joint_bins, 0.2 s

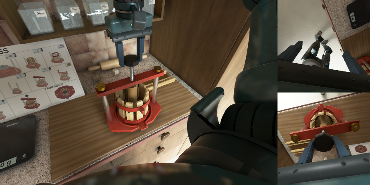R joints 134 56 -113 113 -64 94 61, 388 -246 1204, 2 0 -100, 14 99 0, 51. L joints 134 71 -94 127 -55 111 -78, 283 281 1243, 0 0 -100, 65 -76 0, 110. Torso joints 478. Base. Head -38 45. Camera 95 -50 1409, 56 -44 -70, -61 -79 0

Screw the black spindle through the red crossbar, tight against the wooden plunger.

133 126 121 128 130 124 210 112 128 128 128 128 127 128 128 255 128 128 128 128 128 128
